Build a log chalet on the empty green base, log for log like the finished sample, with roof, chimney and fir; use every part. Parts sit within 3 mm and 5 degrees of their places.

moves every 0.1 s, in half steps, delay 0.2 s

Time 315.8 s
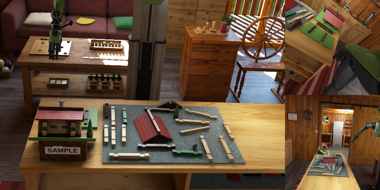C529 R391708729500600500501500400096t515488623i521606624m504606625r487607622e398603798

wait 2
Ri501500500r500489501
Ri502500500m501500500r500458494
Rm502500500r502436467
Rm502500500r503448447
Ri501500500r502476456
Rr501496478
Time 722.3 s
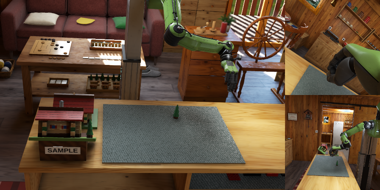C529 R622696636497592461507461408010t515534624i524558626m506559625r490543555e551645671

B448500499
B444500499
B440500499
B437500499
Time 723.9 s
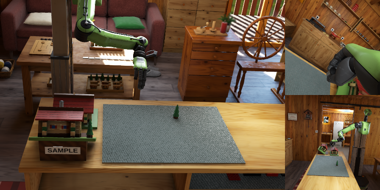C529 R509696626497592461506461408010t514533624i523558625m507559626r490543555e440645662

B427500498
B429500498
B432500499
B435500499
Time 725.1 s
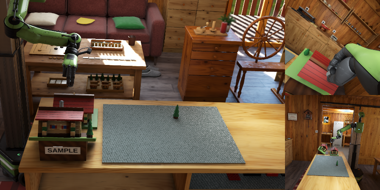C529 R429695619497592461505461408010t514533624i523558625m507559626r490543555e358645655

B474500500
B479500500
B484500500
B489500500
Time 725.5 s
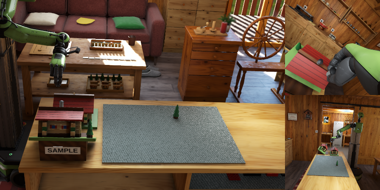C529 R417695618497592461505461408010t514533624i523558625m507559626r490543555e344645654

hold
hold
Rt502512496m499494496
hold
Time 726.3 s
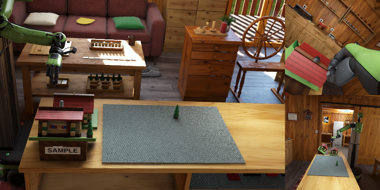C529 R412696618497592461505461408010t515534624i523558625m506559624r490543555e340645654

R511508509507506499500
R524520521513512496500
R542532540523514495500
R560538557530514494500
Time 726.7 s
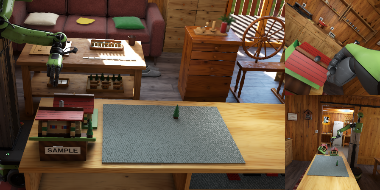C529 R413696618496593463503463407010t515534624i523558625m506559624r490543555e340646655

R570538569533512495500
R569536570531508496500
R548536553521502497500t500512496i499494498m500495498
R527536532514498498500
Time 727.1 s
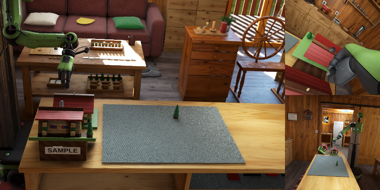C529 R424704630497598482493482402010t515534624i523558625m506559624r490543555e352659666

R511534512509498498500
R503528503
R500518500501498499500
hold
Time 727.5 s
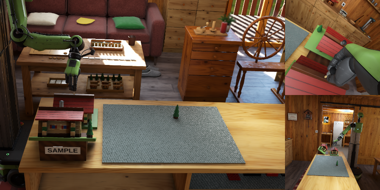C529 R431712638498600495492495400010t514534624i524558625m506559624r490543555e360663673

hold
hold
hold
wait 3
R500498500499502499500
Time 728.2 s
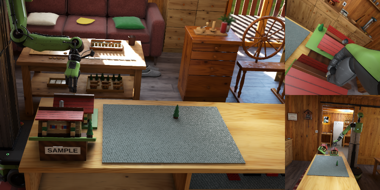C529 R431713638499600495493495400010t514534624i524558625m506559624r490543555e359664674

R500500500499502496500
R500502500499502496500
R500508500500500497500
R500510500
R499512501
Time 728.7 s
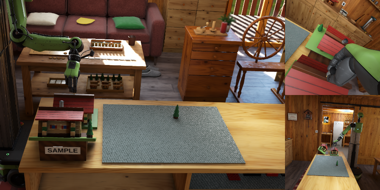C529 R432714638501600495492495400010t514534624i524558625m506559624r490543555e358664673

R500510500
R500510500501498499500
R500508500
hold
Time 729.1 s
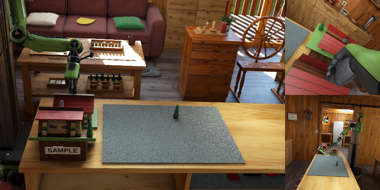C529 R431716638502600495492495400010t514534624i524558625m506559625r490543555e358665674

hold
Rt501508498i499495499m500496499
R500502500t500502500i500499500m500499500
Rt500499500i500501500m500501500
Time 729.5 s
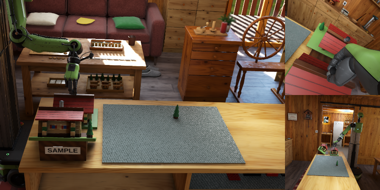C529 R431717638502600495493495400010t514534624i524558625m506559624r490543555e358665674

Rt500498500i500502500m500502500
Rt500497500i500504500m500504500
hold
Ri500504500m500502500r500499501
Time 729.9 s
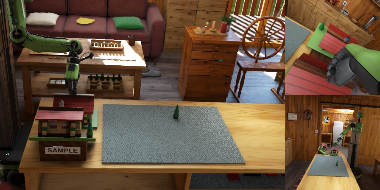C529 R431717638502600495493496400013t514532624i524559626m506560625r490543555e358665674

Rr500498505
R500496500t501497500i500505500m500504500r500499506
R500484500499502501500t501493500i500507500m500507501r500500506
R501468501t501496500i500504500m500504501r500499505
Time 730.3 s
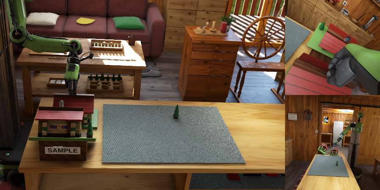C529 R431717638502600495493496400019t514530624i524563626m506563625r490542557e358665674

R507456502497496503500t500491500i500508500m500509500r500499504
R511454503496488504500r500499503
R513466502496484504500
R513484502498486504500
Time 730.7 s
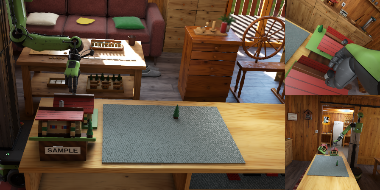C529 R432713638501600494492494400029t515525624i524569626m506569626r490541563e358664673

R508494500499492501500
R503498500500496500500
R500500500
hold
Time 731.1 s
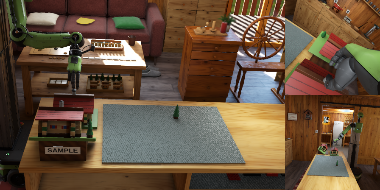C529 R434707638499600492502492400041t515519624i524575626m506575625r490541566e359662672

hold
hold
B502500500
B508500500
B517500500
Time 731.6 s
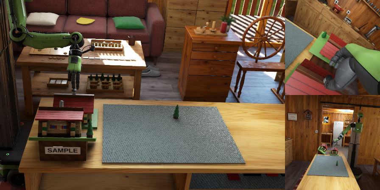C529 R434707638499600492503492400042t515518624i524575626m506576625r490541566e359662672

B527500501
B535500501
B543500501
B550500501
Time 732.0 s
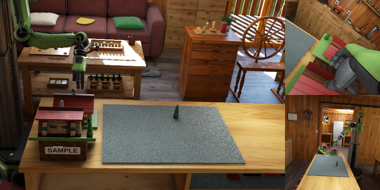C529 R440706639500600492503492400042t515518624i524575626m506576625r490541566e365662672

B556500502
B561500502
B566500502
B569500502
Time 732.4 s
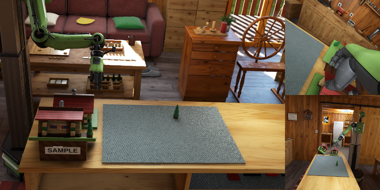C529 R464707641500600492504492400042t515518624i524575626m506576625r490541566e386662674

B572500502
B573500502
B573500502
B571500502
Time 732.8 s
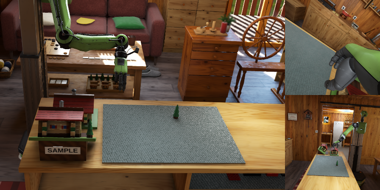C529 R494707643500600492504492400042t515518624i524575626m506576625r490541566e415662676

B569500502
B566500502
B562500501
B556500501
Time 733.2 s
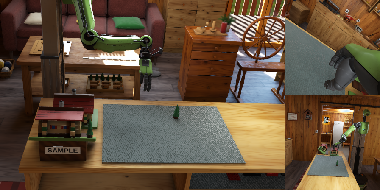C529 R525707646499600492505492400042t515518624i524575626m506576625r490541566e445662679

B550500501
B543500501
B536500501
B527500501
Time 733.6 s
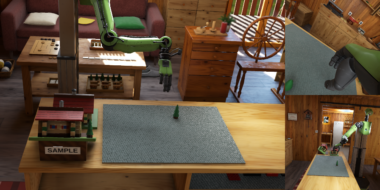C529 R548707649499600492505492400042t515518624i524575626m506576625r490541566e470662681

B518500501
B509500500
hold
hold
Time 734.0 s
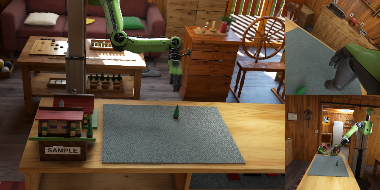C529 R559707650499600492505492400042t515518624i524575626m506576625r490541566e482662682

hold
hold
hold
R507516502501490501500
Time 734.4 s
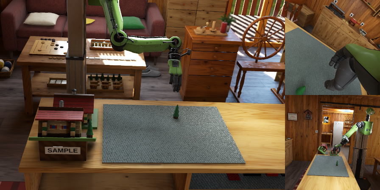C529 R559707650500600492505492400042t515518624i524575626m506576625r490541566e483662682

R513538505503478503500
R521570511506462503500
R526596517506448503500
R526610520504446502500
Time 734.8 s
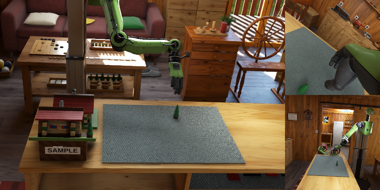C529 R561712650499600493516493401042t515518624i524575626m506576625r490541566e482663683

R519608521504452499500
R509584516504470499500
R502556509504484499500
R501526504
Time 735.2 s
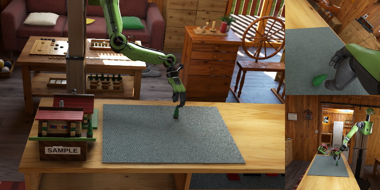C529 R565734654499600496549497413042t515518624i524575626m506576625r490541566e481669689

hold
R500500500
R500500500
R500502500
R503516500501498499500
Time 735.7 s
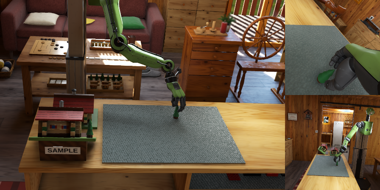C529 R565739655500600498553498415042t515518624i524575626m506576625r490541566e482670691

R503532500501494499500
R501540501503494500500
R500538500503494500500
R500530500501494499500
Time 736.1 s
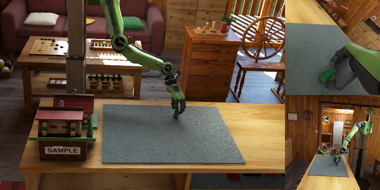C529 R566744655500600499555499416042t515518624i524575626m506576625r490541566e483670692

R499522499t500505500i500494500m500496500
R499512499500498500500t500506500m500495500
R500504500i500493500
Rt500505500i500493500m501495500
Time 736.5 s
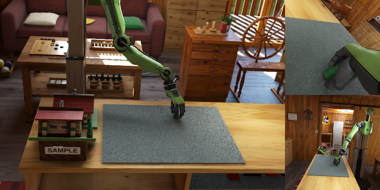C529 R566750655500600500557500418037t515520625i524572626m506574625r490541566e486671695

Rt500504500i500493500m501495500
Rt500505500i500493499m500495500
Rt501500500i500499499m500495500
Rm500495500
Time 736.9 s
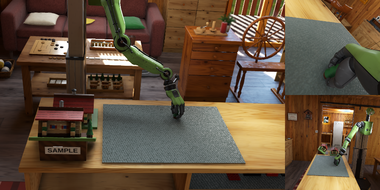C529 R566750655500600500558500418027t515525625i524566626m507568625r490541566e486671695

Rm500495500
Rt500507498i499496499m500500499
Rt500513497i499494499m500499498r500500498
Rt500511498i499495499m500500499r500500497
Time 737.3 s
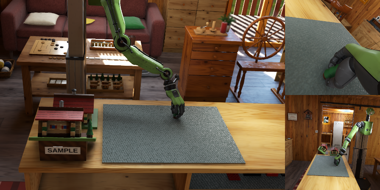C529 R566750655500600500558500418026t515523625i524565625m507563626r490541566e486671695

R500496500t501510498i499494499m500497499
R500482500500504500500r500500497
R499466499497506500500i499493498r500500497
R486456496497510500500
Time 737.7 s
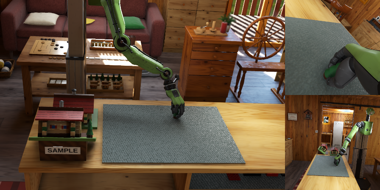C529 R566749655500600500558500418023t514527624i524565626m507565625r490541563e486671695

R468454494496512501500t502510498m499496499r500500497
R435460491494520503500
R403470491494528503500t502512497i498492498m500495498r500501497
R380474496494532503500
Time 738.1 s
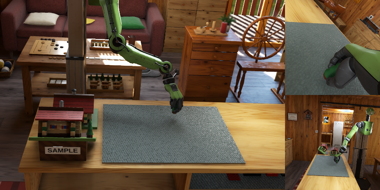C529 R561740654500600497551498414023t514526624i524564626m506564625r490541559e480670691

R370474502493534501500r500501498
R368470512493534501500i499492498r500501499
R370468521492532500500
R373464526492528500500
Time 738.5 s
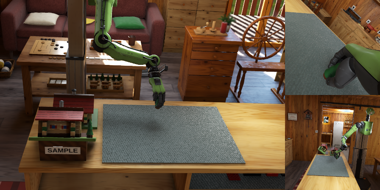C529 R536734653498600493529494405023t514526624i524564626m506564625r490542557e460666681

R374460531492526500500
R376454536492526500500
R379450539490526498500
R383446541490524498500
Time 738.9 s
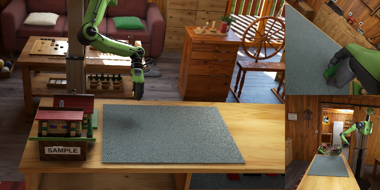C529 R509725659498599487510487401023t514526624i524564626m507564625r490542556e443654672

R387442543492520497500
R400442539493518498500
R415446534494516500500
R435456527494514500500
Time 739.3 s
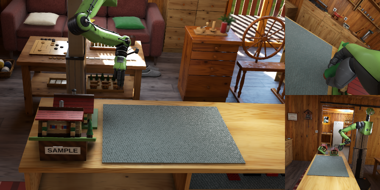C529 R485713667498598481494481402023t514526624i524564626m507564625r490542556e434639665

R452464522497510500500
R473480511
R490494504
hold
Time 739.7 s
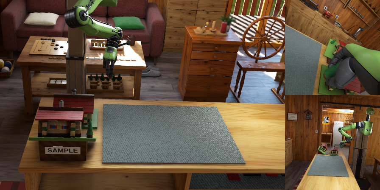C529 R472704672497598478485478404023t514526624i524564626m507564625r490542556e431630662

hold
hold
B494500500
B485500500
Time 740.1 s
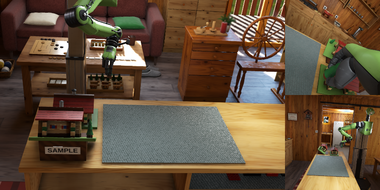C529 R472704672497598478485478404023t514526624i524564626m507564625r490542556e431629662

B473500501
B463500500
B452500500
B445500500
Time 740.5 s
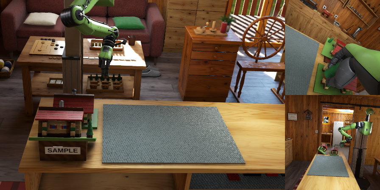C529 R465704672496598478486478404023t514526624i524564626m507564625r490542556e425629662

B438500501
B434500501
B431500501
Rt503512497i498491497m499497499r500501499 B431500500
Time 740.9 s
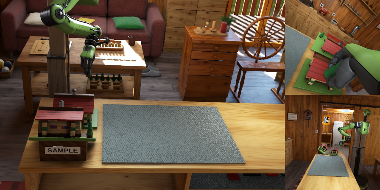C529 R441704669497598478486478404023t514526624i524564626m507564625r490542556e403629660

B433500500
B436500501
B441500501
B448500501
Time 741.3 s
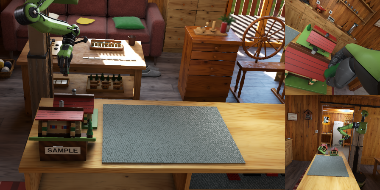C529 R412704667497598478486478404023t515526624i524564625m506564625r490543555e374629657

B457500500
B467500500
B477500500
B488500500
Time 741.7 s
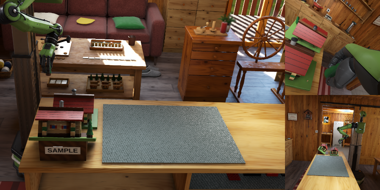C529 R393704665497598478486478403023t515526624i524564625m506564625r490543555e352629655

Rt501512497
hold
hold
hold
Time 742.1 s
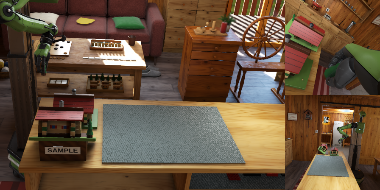C529 R387704665497598478486478403023t514526624i524564625m506564625r490543555e346629655

hold
R505514493503498500500
R515534481504494499500
R524560464507488499500
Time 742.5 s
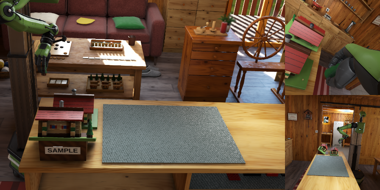C529 R387704664497598478486478403022t514526624i524564625m506564625r490543555e346629655

R531580451511484498500
R531594439516484497500
R527598438517486495500
R518590454516494494500
